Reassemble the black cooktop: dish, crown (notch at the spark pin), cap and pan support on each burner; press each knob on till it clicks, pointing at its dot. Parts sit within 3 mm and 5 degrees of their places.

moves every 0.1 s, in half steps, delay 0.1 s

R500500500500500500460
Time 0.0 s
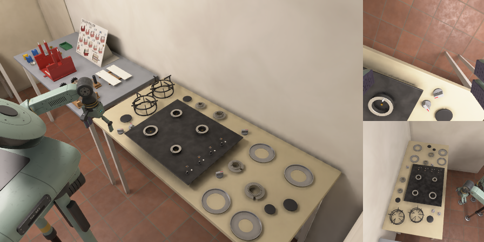C542 R379731507501600500407501538120e296694481

R504500498500498500460
R511500494501496502460
R531500486501486502460e521490518
R556500477500474500460e539488536
R580500467500466500460e557484549
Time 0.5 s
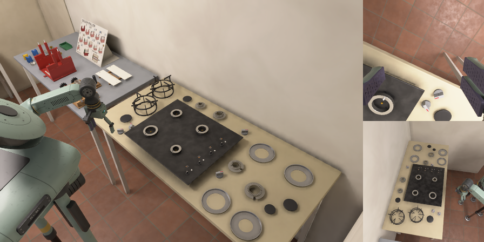C542 R386731504500600500404500527090e301692485

R594500460500458500460e576490562
R601500456500454500460e589498571
R604500457499454498460e600502570
R602500458501454497460e606506564
R606500456501452497467e615510559
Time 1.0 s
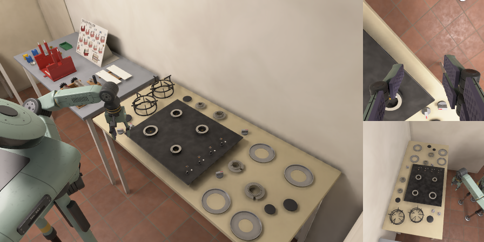C542 R413731492499600500401499486044e326690502

R604500457501454497500e618512549
R604500457501454497500e620506534
R603500455499454498500e617500520
R601500456499454498500e618502510
R604500457501454497500e618504501
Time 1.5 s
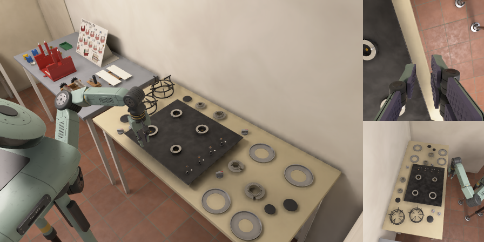C542 R441731479499600499416499445020e359691510

R606500456501452497500e619508494
R604500457501454497500e612504484
R602504458501454497500e610508478
R602514458501454497500e602508471
R602532458501454497500
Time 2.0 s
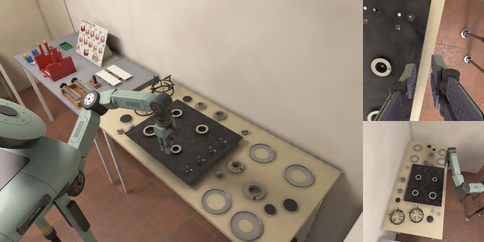C542 R469732467499600500447499415020e391693504

R601550460501454497500
R598562460501456497500
R595568461501458497500
R593570462501458497500
R592572465501458497500
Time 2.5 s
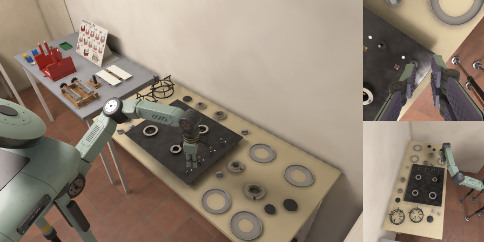C542 R496749455499600500486500401020e415697492

R592574465501460497500
R577574471501466497500
R553570481501476497500
R531554490500486496500
R513532500
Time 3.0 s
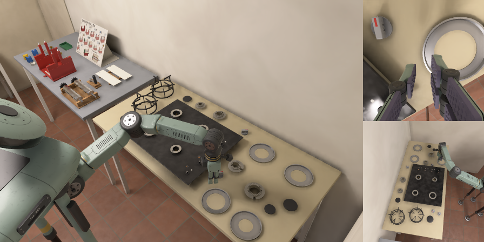C542 R513767447499600500513500401020e430707481

R504512503501498497500
hold
hold
hold
hold
R498504501
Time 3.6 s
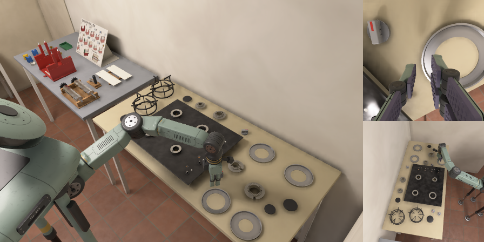C542 R513768448500600500514500401020e430708481

R497508499
R496520500
R494530501
R496540500
R497544499
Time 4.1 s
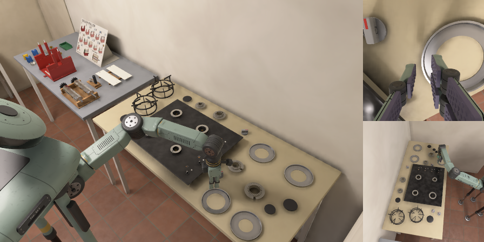C542 R512774448500600500514500401020e429710483

R497542499
R498534501
R500522500
R500512500
hold
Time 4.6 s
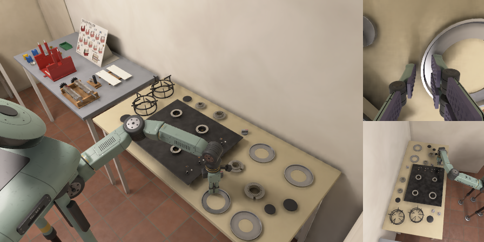C542 R512782447500600500514500401020e430714484

R500500500
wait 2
R500500500498500501480
hold
R500500500500500500500
hold
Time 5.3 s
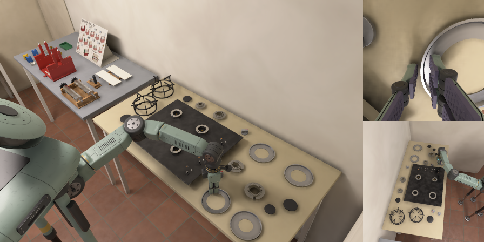C542 R512783447500600500514500401009e430714484

hold
hold
hold
hold
R500494500
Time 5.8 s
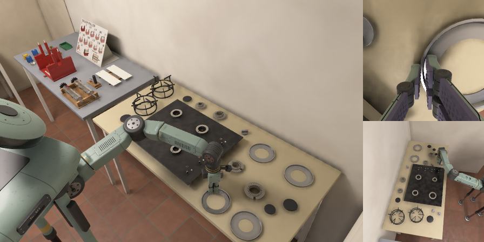C542 R512783447500600500514500401006e430714484

R499488503
R491468514
R477444530
R465430545
R456430557
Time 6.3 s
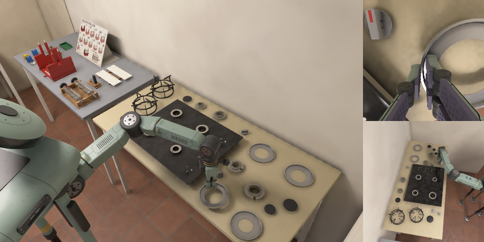C542 R508772453500600500514500401006e424708488

R449438570
R441450576
R438470580
R436488585
R435498586
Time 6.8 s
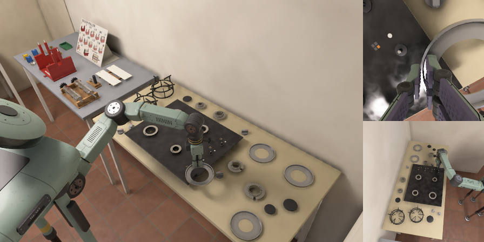C542 R492760475501600500514500401006e405701501

R435500586
R435500586
R434500589
R435500586
R435500586
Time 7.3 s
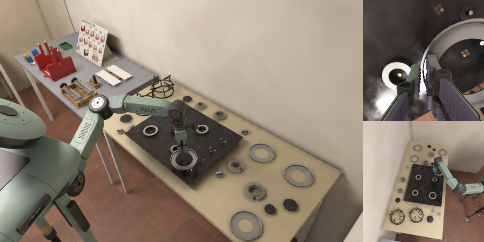C542 R474760499501600500514500401006e384701511

R436500585
R435500586
R433500587
R433500587
R435500586
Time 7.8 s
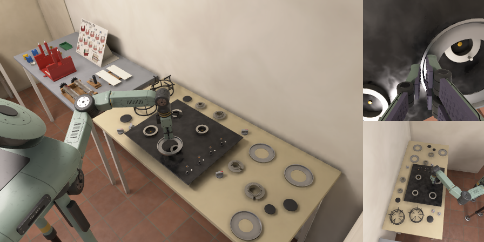C542 R456760522501600500514500401006e366703515

R436500585
R435500586
R435502586
R437502583
R439504582
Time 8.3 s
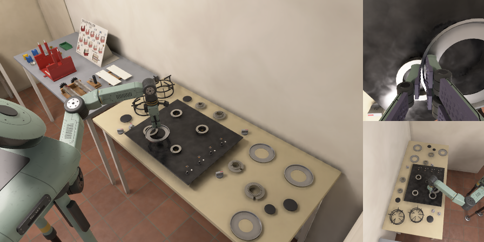C542 R439761546500600500514500401006e354706516

R449510567
R465516545
R482516525501500502500
R492510511
R499506503
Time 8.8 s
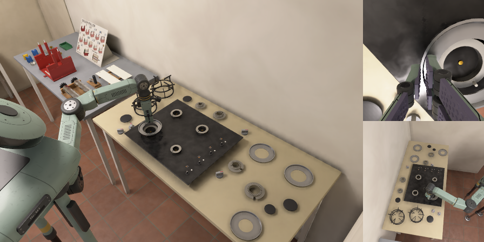C542 R431764557500600500514500401006e350708516

R500502500
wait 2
R499502498
R499506498
R500510500
R502510499
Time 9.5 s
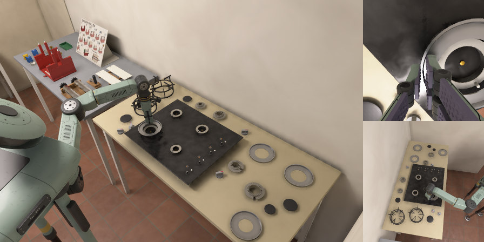C542 R430765557500600500514500401006e350709517

R502510499
R500510500
R499512498
R499510498
R500510500
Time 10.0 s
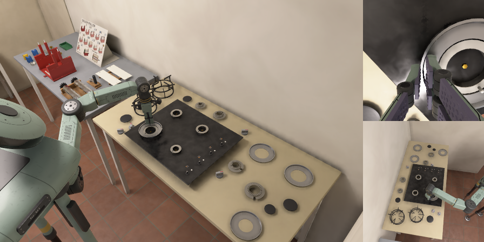C542 R431768557500600500514500401006e350710517

R500510500
R500510500
R500510500
R500508500
hold
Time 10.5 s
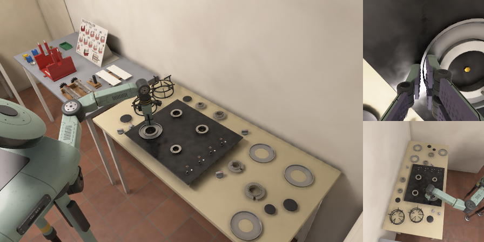C542 R431771557500600500514500401006e350712517

hold
R500500500500500500510
R500498500500500500509
hold
R500496500
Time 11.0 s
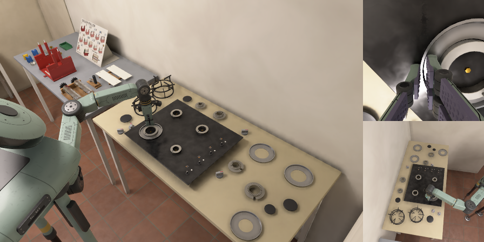C542 R431771557500600500514500401013e349712517

R500490500
R500478500
R500454500
R502432499
R502420499
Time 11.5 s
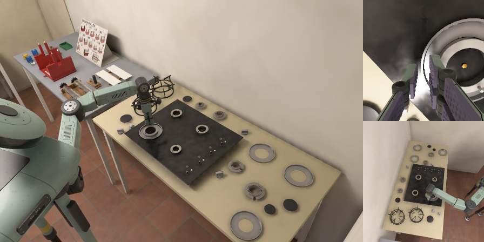C542 R431763557500600500514500401015e350707516

R500424500
R500448500
R500470500
R500488500
hold
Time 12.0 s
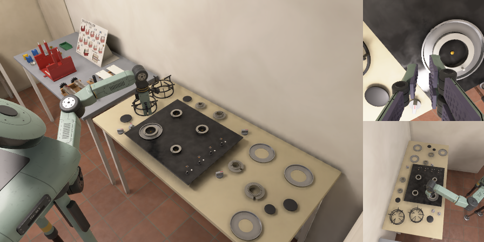C542 R431749557500600500514500401015e352702514

hold
hold
B503497496
B507491489
B513483481
B518477474
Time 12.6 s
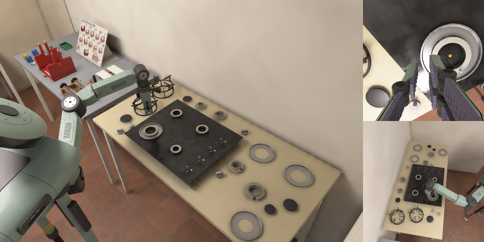C542 R437749556500600500512500401015e361702515

B522472467
B525467462
B528463457
B530460454
B531459452
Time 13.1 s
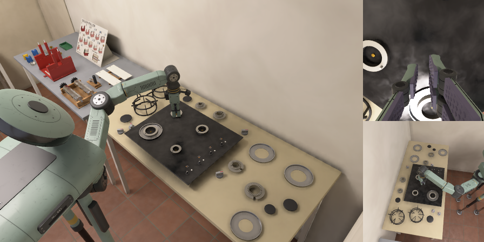C542 R483749545500600500498500400015e404702516

B531458452
B531458452
B530460454
B527464459
B524468464
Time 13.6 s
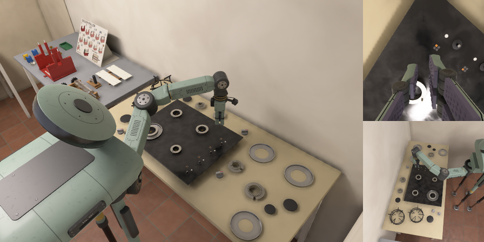C542 R538749522500600500480500402015e454702508

B520473468
B516479475
B512485482
B507492490
hold
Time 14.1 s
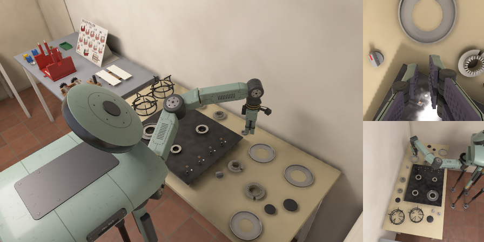C542 R566749506500600500470500404015e477702501

hold
hold
hold
hold
hold
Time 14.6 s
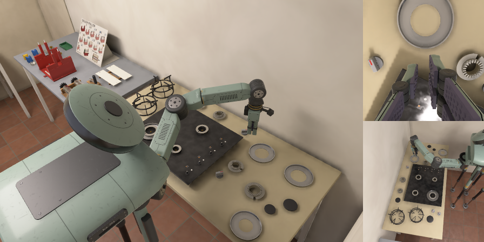C542 R566749506500600500470500405015e477702501

hold
R504500498500498500505
R510500493500494500500
R525500482500488500500
R540500472500480500500
R553500463500472500500
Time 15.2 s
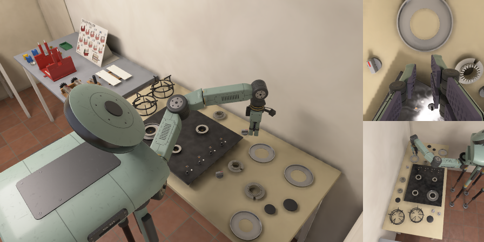C542 R570749503500600500477500403020e482702499

R561500457500468500500
R566500454502466499500
R566502454502466499500
R565508452502466499500
R565518452501464497500
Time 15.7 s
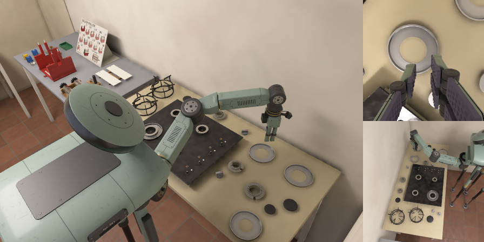C542 R587749491499600500508500400020e500702488

R566536454501464497500
R565554457500466500500
R563566456500470500500
R556570461501472497500
R540564472501478497500
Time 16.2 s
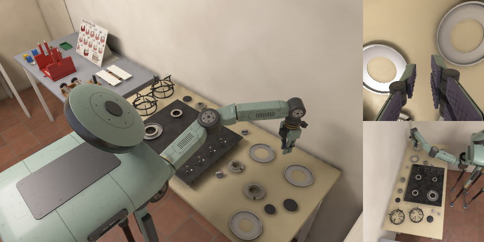C542 R604762478499600500538500408020e516711476

R523554483502488499500
R511536492502494499500
R505520497499498498500
R501506502
hold
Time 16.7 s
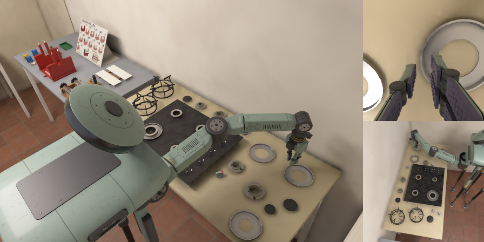C542 R609773475500600500547500412020e519715474

hold
hold
R500502500
R498508501
R498522501
R498532501
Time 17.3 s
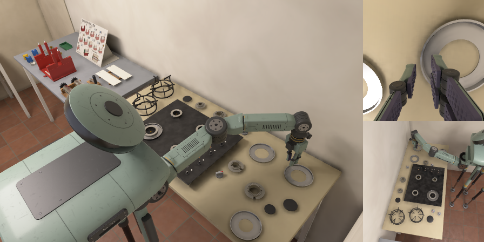C542 R609774475500600500546500411020e518716475

R500538500
R500536500
R500524500
R500512500
R500506500
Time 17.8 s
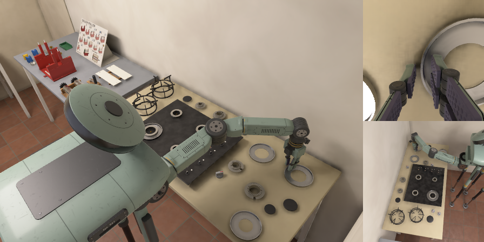C542 R609782475500600500546500411020e518720476

R500502500
hold
hold
R500500500500500500480
R500500500
hold
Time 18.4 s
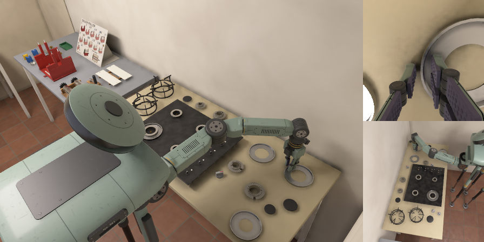C542 R609783475500600500546500411016e518720477

hold
hold
hold
hold
hold
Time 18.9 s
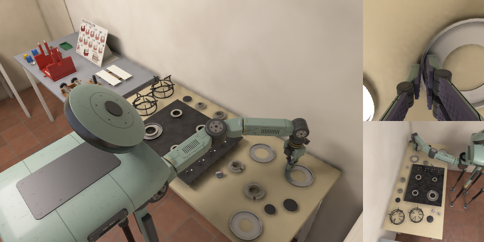C542 R609783475500600500546500411006e518720477

R498496501
R496488502
R489468508
R472444519
R453430531
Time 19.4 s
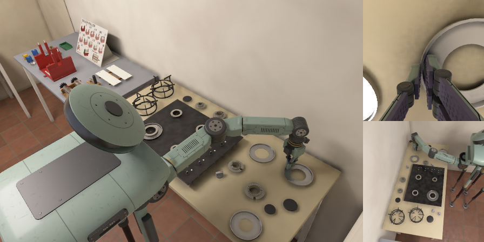C542 R607778477500600500546500411006e515716479

R440428541
R429436549
R421450553
R415468558
R414484559499500503500
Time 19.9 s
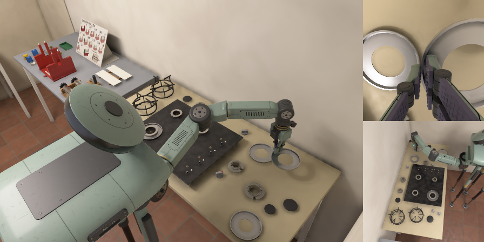C542 R589761489501600500546500411006e496705493

R411496563
R412500560
R410502561
R410500561
R413500562
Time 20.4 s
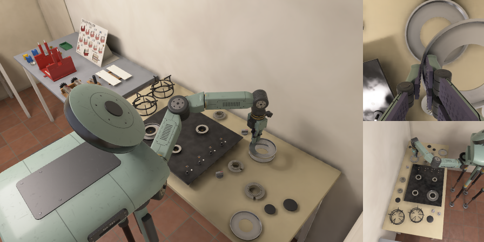C542 R565760506500600500546500411006e472703503

R411500563
R410500561
R414500559
R412500560
R410500561
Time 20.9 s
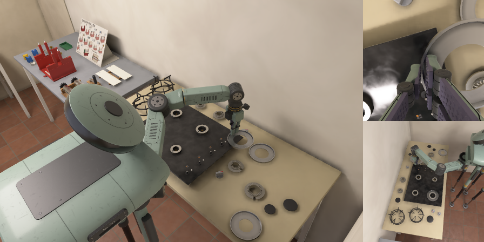C542 R540760523500600500546500411006e449703506

R412500560
R412500560
R412500560
R410500561
R414502559
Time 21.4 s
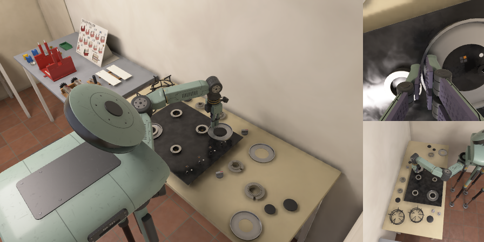C542 R516760539500600500546500411006e431704505

R419506556
R431510545
R451516532
R475516518
R490510507
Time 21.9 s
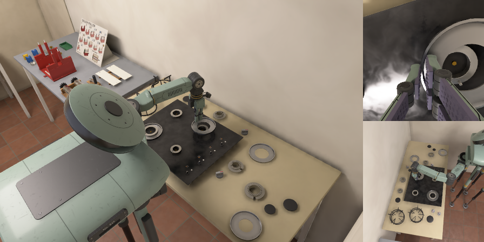C542 R498763552500600500546500411006e422707504

R498504501
hold
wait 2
R502502499
R502506499
R500510500
